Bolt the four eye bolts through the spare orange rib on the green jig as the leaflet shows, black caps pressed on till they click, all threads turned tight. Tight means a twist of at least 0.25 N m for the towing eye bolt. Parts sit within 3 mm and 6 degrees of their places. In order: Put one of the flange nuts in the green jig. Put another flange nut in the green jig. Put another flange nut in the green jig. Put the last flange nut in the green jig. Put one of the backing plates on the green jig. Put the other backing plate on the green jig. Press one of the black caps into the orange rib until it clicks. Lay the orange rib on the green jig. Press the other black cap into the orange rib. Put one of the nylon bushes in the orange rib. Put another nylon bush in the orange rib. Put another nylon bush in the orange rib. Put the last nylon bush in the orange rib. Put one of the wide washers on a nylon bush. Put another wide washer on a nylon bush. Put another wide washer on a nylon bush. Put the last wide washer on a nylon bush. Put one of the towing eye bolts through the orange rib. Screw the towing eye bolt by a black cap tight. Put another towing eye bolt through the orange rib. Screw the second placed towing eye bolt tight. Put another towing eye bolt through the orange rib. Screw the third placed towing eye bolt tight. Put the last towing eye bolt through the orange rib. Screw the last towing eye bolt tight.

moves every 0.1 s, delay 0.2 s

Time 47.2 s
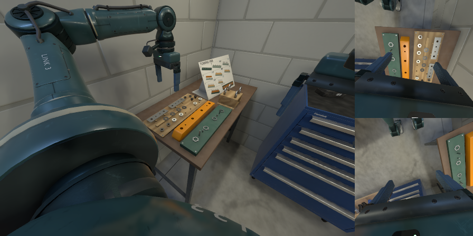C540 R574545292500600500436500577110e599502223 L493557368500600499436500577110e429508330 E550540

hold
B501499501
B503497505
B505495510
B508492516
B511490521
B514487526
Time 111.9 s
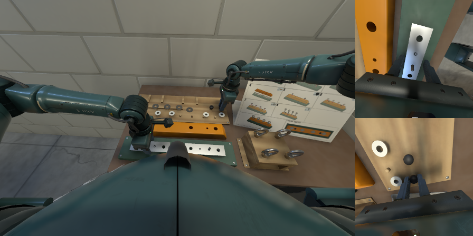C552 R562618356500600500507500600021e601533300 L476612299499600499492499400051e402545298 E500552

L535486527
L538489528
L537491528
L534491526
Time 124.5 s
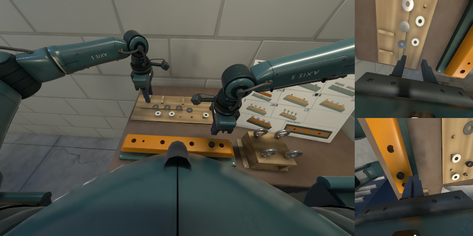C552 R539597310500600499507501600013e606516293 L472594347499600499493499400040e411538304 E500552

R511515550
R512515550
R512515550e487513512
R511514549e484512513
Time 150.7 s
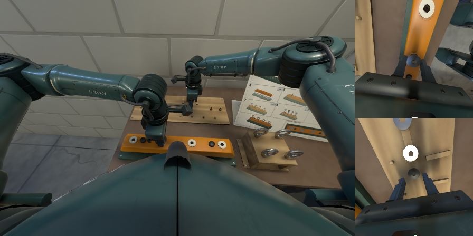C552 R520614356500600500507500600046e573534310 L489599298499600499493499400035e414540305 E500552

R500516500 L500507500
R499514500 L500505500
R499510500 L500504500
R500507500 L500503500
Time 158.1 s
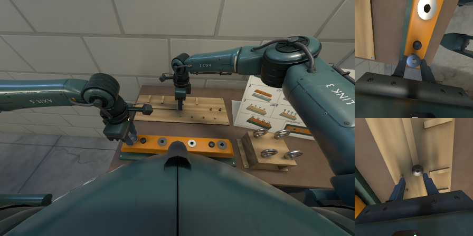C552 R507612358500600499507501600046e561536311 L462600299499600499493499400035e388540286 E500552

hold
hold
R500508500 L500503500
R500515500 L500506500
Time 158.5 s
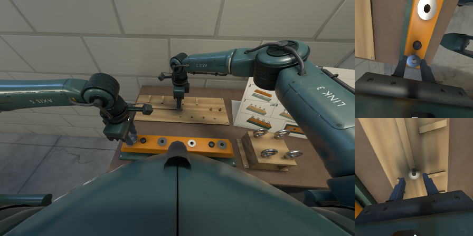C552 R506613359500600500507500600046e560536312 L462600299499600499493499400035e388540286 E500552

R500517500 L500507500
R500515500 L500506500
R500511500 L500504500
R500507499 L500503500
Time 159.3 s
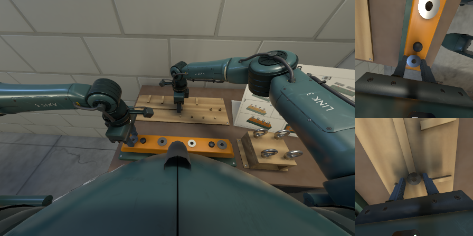C552 R506621359500600500507500600046e558541311 L462603299499600499493499400035e388542286 E500552

hold
L500501500
hold
hold
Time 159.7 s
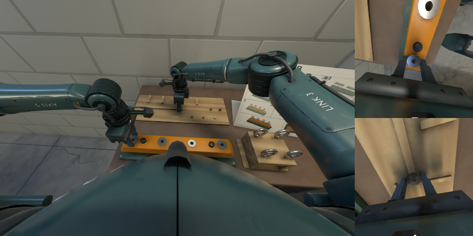C552 R506621359500600500507500600036e558541311 L462603299499600499493499400035e388542286 E500552

hold
R500491500 L500500500500500500510
R500481498 L500500500500500500508
R502475489
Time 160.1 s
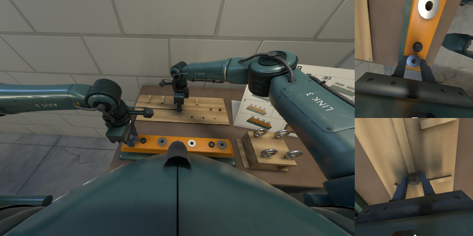C552 R506620359500600500507500600035e559540311 L462604299499600499493499400039e388542286 E500552

R504475477 L500498500
R506476468 L500491500
R507479461 L498482501500499500500
R508483457e524475494 L486476504500491500500
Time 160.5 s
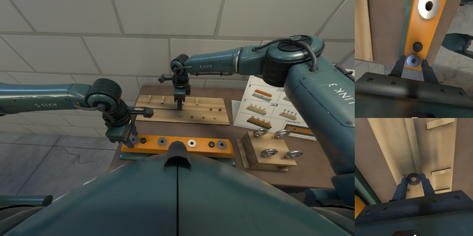C552 R507609350500600500507500600035e567531311 L462602299500600499493499400043e388541286 E500552

R509486454 L472474508500482500483
R508488454 L460478511500475500500
R508490453 L455481513500471500500
R508491454 L453484512500469501500
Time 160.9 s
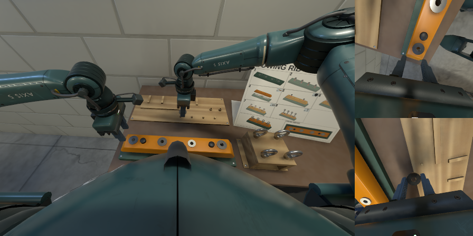C552 R511603332500600500507500600035e577522308 L451592303500600499516499401030e381537277 E500552

R509492454 L452485513500469501500
R508494455e510486493 L453486513500470501500
R508495458e507487493 L455486513500471500500
R507497462 L460487511500474500500
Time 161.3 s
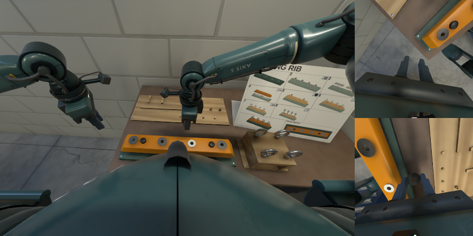C552 R514600315500600500507500600035e582517306 L434586307500600499552499415026e375536265 E500552

R506498469 L467490508500479501500
R504499477 L476492507500485501500
R503500484 L484494505500490500500
R502501491 L492497503500495500500
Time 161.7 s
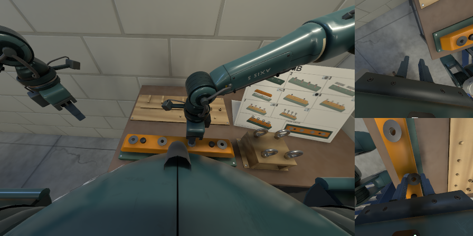C552 R517598299500600500507500600035e585512303 L417581312500600498580499440026e371536254 E500552

hold
R500500500
hold
hold
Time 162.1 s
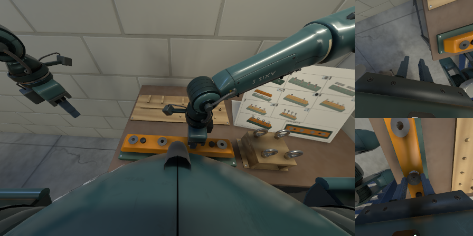C552 R517599297500600500507500600035e585512303 L415580313500600498583499444026e371536254 E500552

hold
R500505500
R500509500
R500509500
R500505501
R500503500
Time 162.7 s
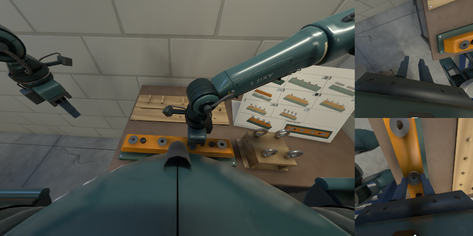C552 R517601297500600500507500600035e584514304 L415580313500600498582499443026e371536254 E500552

R500502500
hold
hold
hold
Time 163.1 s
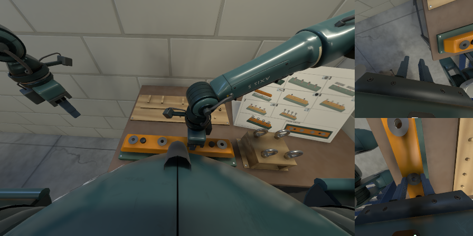C552 R517602297500600500507500600035e584514304 L416580313500600498582499443026e371536254 E500552

R500500500500500500510
R500500500500500500508
hold
hold
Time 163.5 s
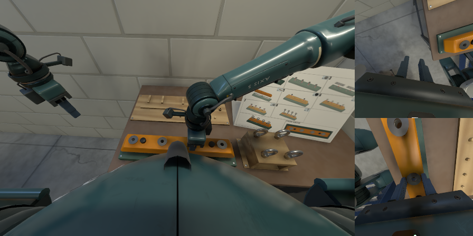C552 R517602297500600500507500600043e584514304 L416580313500600498582499443026e371536254 E500552

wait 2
R500495500
R500486500
R509479500
R524477499e529486483
R539479499500500500480e543488474
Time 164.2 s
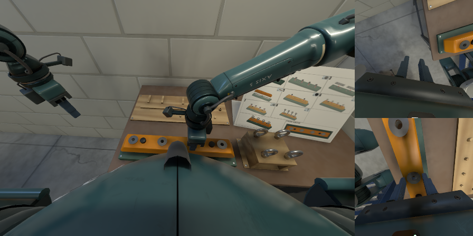C552 R518598297500600500507500600043e587512302 L416580313500600498582499443026e371536254 E500552

R548485498e552496468
R553490498e555503462
R554493498
R555494499
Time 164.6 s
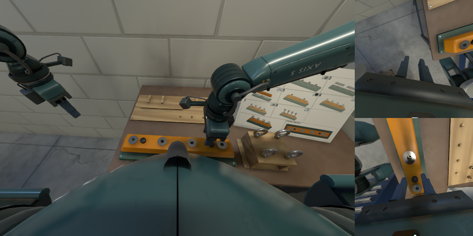C552 R534591296500600500507500600028e608509289 L415580313500600498582499443026e371536254 E500552

R555494499
R555494499
R553495498
R550495498
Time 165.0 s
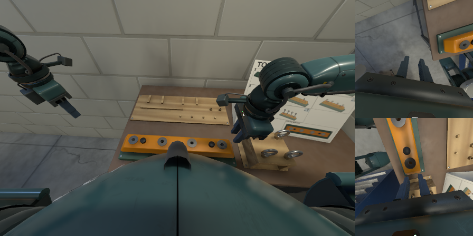C552 R557588295499600500507500600023e628518267 L415580313500600498582499443026e371536254 E500552

R543495499
R534496500
R525497500
R515498501
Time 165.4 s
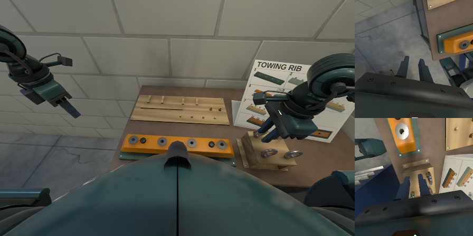C552 R576586295499600500507500600023e637531247 L415580313500600498582499443026e371536254 E500552

hold
hold
R500500500
hold
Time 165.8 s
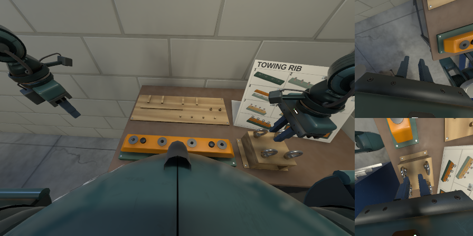C552 R582585295499600500507500600023e637533244 L415580313500600498582499443026e371536254 E500552

B496500500
B486500500
B477500500
B476500500
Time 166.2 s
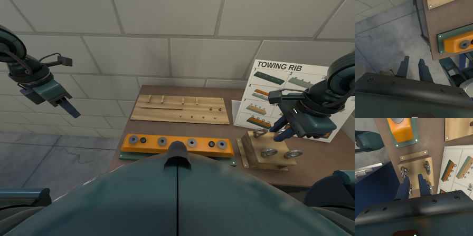C552 R582585295499600500507500600023e637533244 L416580313500600498582499443026e371536254 E500552

B487500500
hold
hold
hold
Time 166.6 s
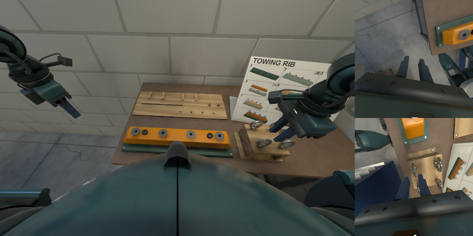C552 R582585295500600500507500600023e637533245 L415580313500600499582500443026e371536255 E500552

hold
hold
hold
R499510499 L500500500500489500500
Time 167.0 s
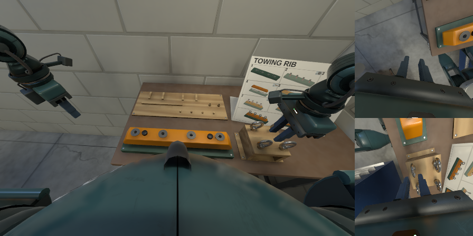C552 R582585295500600500507500600023e637533244 L416580313500600499582499443026e371536254 E500552

R498519498 L499500499500477500500
R498526498 L499500500500467500500
R499527500 L500500500500460500500
R500524500 L500500500500457500500
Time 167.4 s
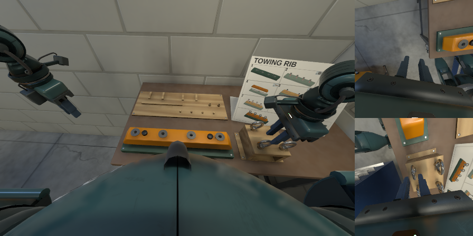C552 R581592294500600500507500600023e637534245 L415580313500600499595500469026e371536253 E500552

R500519500 L500500500500457500500
R500514500 L499500500499456500500
R500509500500500500477 L499500500499456500500
R500504500 L500500499500457500500
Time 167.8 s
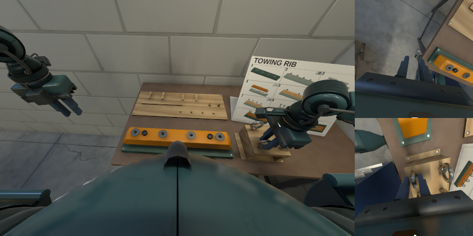C552 R581600294500600500507500600023e637535246 L415580313500600499595501532026e371536254 E500552

L500500499500458500500
L500500500500464500500
L499500500500470500500
Re499500500 L500500500500478500500e500496499
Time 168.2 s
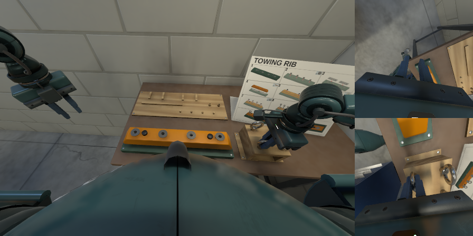C552 R581602294500600500507500600009e637535246 L415580313500600499561501580026e371536253 E500552

Re501504500 L500500499500484500500
L500500500500492500500
hold
hold
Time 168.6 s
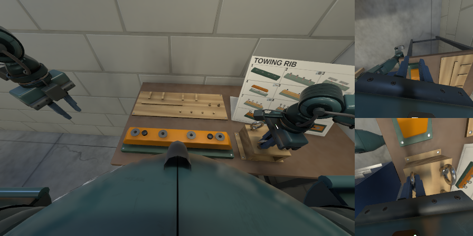C552 R581601294500600499507501600009e637535246 L415580312500600499540501592026e371535253 E500552

hold
R500482500
R500462500
R500449500
R497446500
